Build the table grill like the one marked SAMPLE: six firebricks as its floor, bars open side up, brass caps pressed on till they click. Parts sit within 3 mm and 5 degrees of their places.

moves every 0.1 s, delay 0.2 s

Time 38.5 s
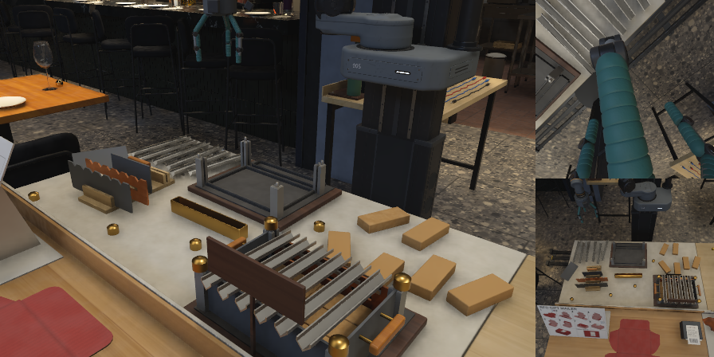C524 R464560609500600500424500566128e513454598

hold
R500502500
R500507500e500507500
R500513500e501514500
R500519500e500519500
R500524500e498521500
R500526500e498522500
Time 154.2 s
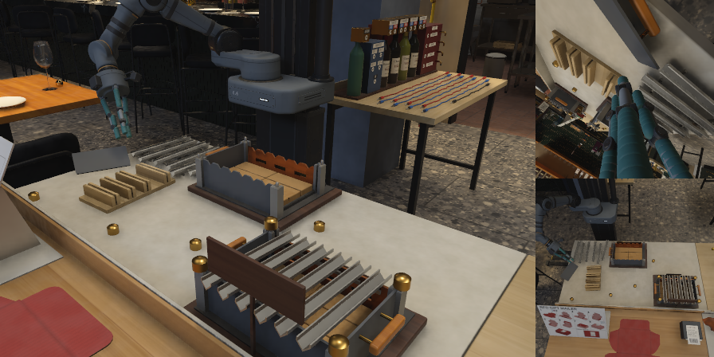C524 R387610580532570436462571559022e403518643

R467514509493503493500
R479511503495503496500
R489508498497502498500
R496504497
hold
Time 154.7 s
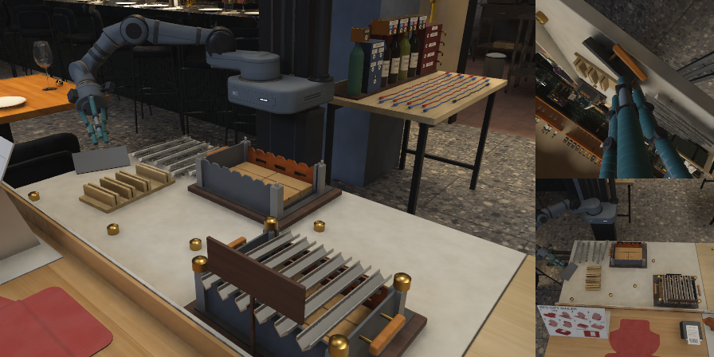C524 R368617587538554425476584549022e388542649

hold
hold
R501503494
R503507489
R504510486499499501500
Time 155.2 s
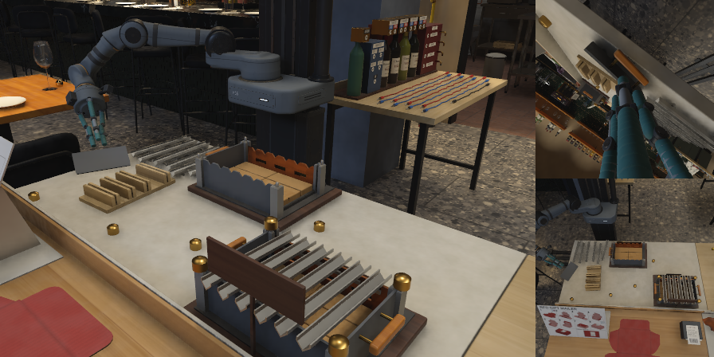C524 R367618586537554424477584548022e387545649

R504510486
R505509486
R505508488
R504507491
R503505493
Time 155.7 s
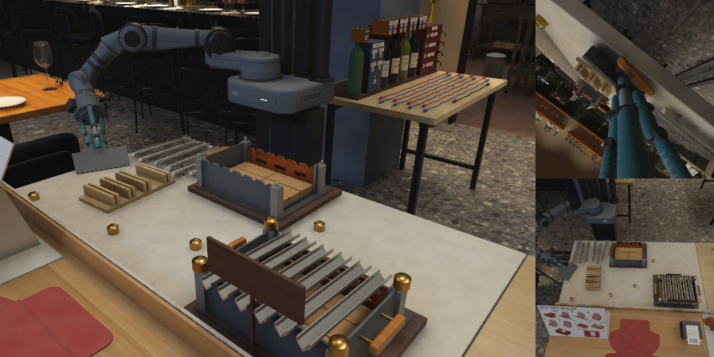C524 R369623579537553424476585547022e387547644

R502503496
R501501499
hold
R500500501500500500478
R500500500
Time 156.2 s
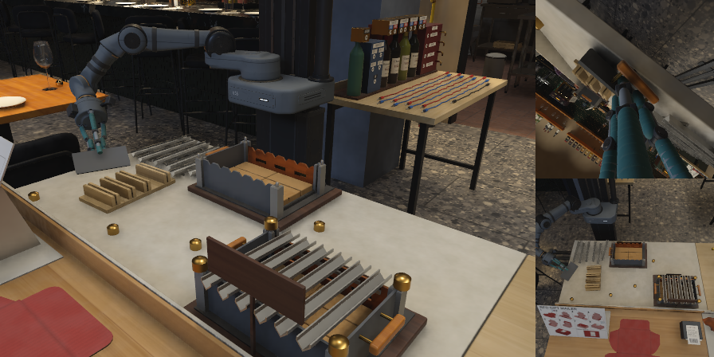C524 R370625576537553424476585547022e387548642

hold
hold
hold
hold
hold
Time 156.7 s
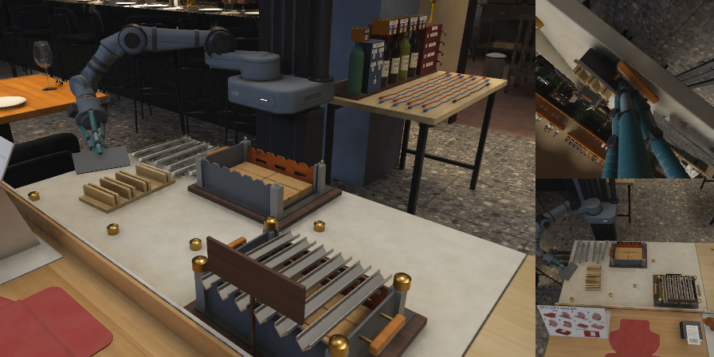C524 R370625576537553424476585547010e387548642

hold
hold
hold
R499492501
R500484501
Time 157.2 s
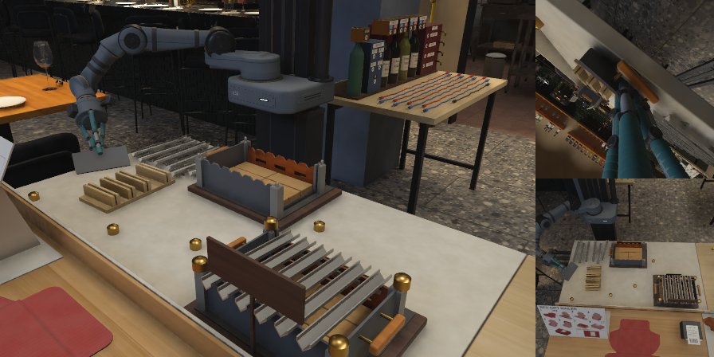C524 R370625576538553424476585547009e387548642

R501477499
R504474498499498502500
R515473492498494508500
R527474486498490515500e523462494
R536475482497486519500
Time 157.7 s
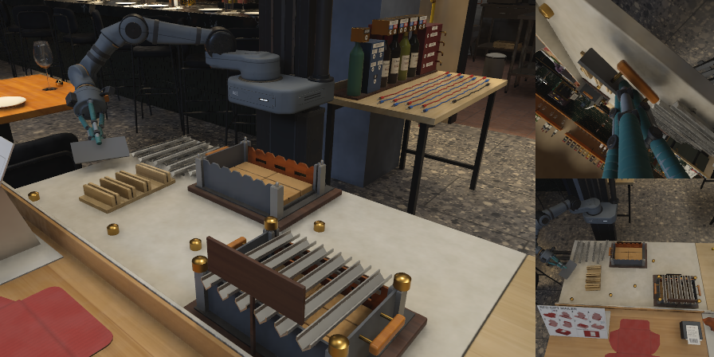C524 R371615575537555425471584547009e389540643

R539477481497484521500
R539480481497483521500
R539480481498482520500
R539480480498481520500
R539482480498481519500
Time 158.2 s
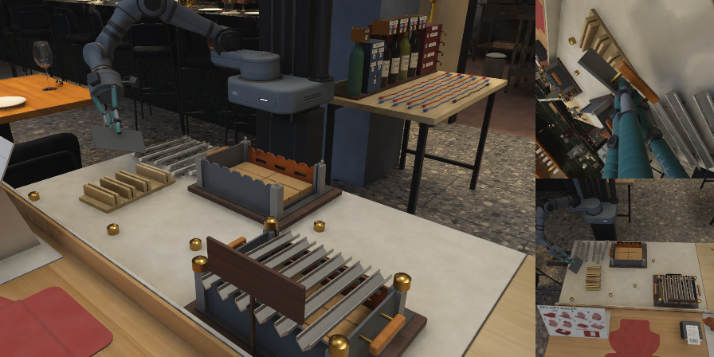C524 R392604565533565431431566530009e405518638

R539483481498481519500
R539483480498480519500
R539483480499480518500
R539484480499480517500
R538485480499479517500
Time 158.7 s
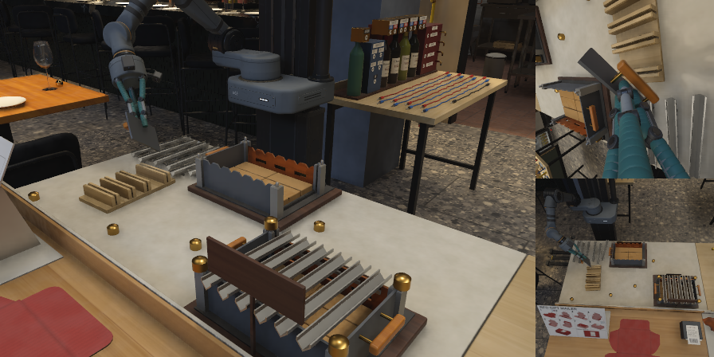C524 R413594554529575441406534498009e424504632

R539485480499479516500
R539486480499479516500
R539486480500478516500
R538486480500478515500
R538486480500477514500e518497486
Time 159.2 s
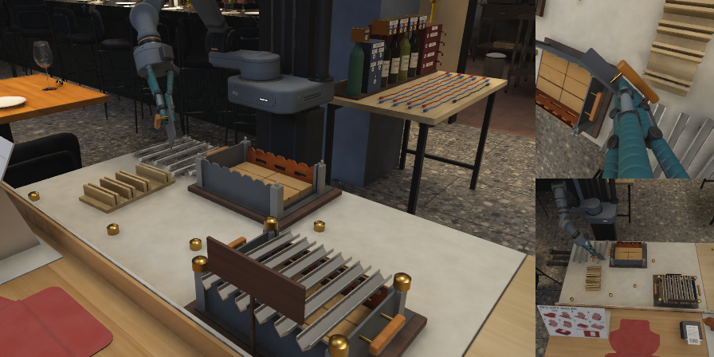C524 R435587544524584451409503459009e439495626

R539487480500477514500
R539488480501477514500
R539488480501477513500
R539489479501476512500
R539489480501475511500
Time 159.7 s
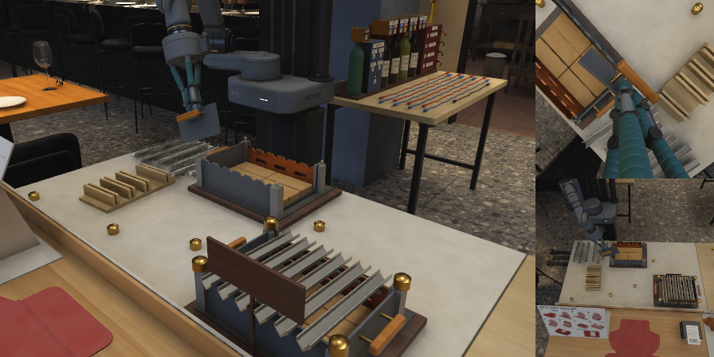C524 R457580533519591463437482424009e450492616

R539490480502476511500
R539491480502476511500
R539493480502475510500
R539493480503475509500
R539494480503475508500
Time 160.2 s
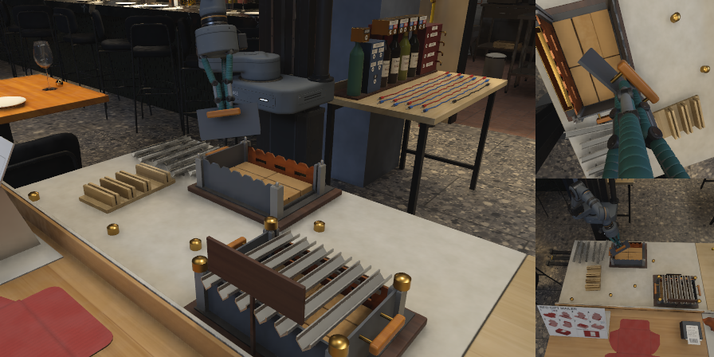C524 R478575522513596475484477404009e459493600

R539496480503474508500
R539497480503474508500
R539499480504475507500
R539502480504475506500
R539507480504474505500
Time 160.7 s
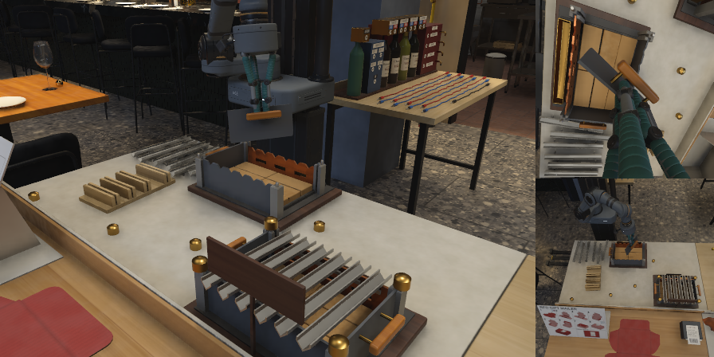C524 R500573511507599488535486407009e474498579

R538512481504474505500
R532520484504479504500
R524525488503485502500
R512522493501491501500e511518488
R504514498
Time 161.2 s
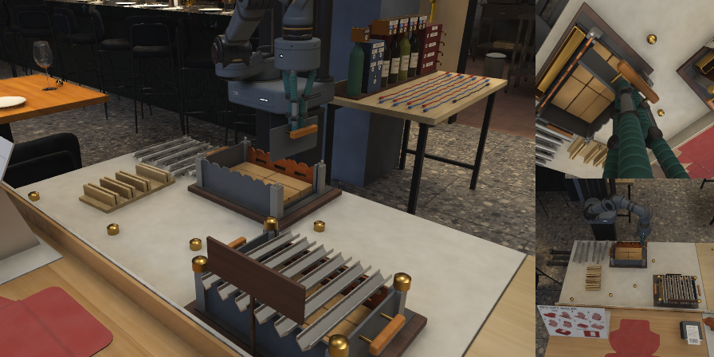C524 R520581502501600500572499431009e494508558

R500506501
hold
hold
hold
R501503499
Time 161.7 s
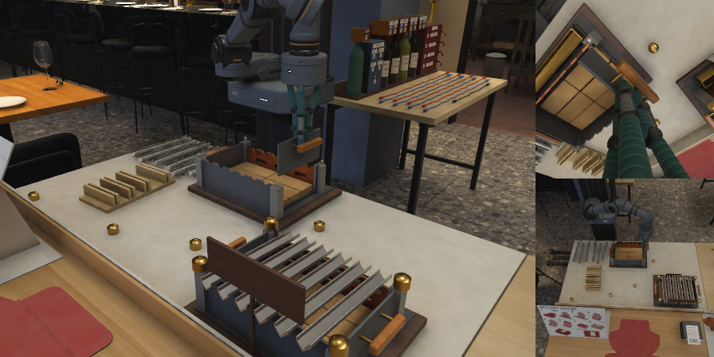C524 R522587501501600500576499435009e496513554

R501508499501499500500
R501510499
R501509499
R500509501
R500511501
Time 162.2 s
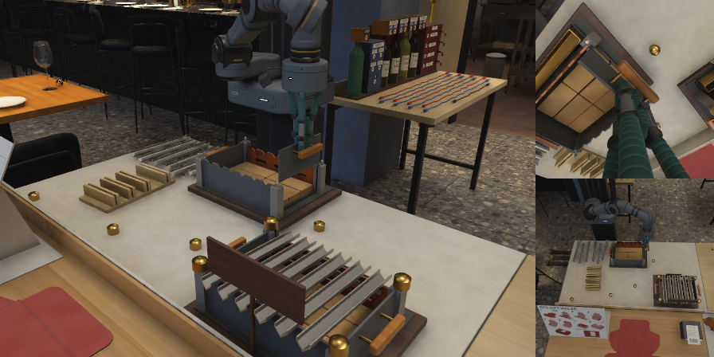C524 R522591500501600501577500436009e497515553

R500517500
R500523499
R501527500
R500527500
R500522501
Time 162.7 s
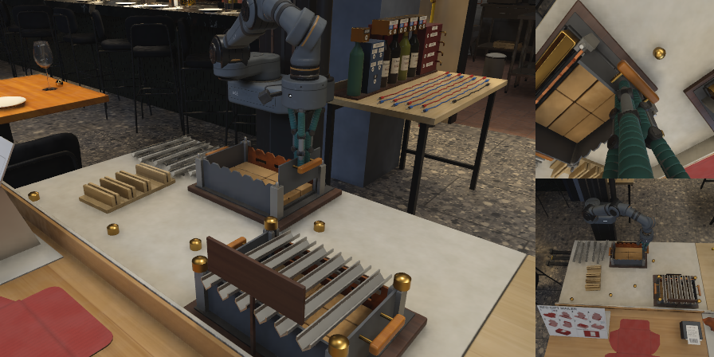C524 R522601500500600501576500435009e497519552

R500516500
R500510500
R500507500
R500503500
hold
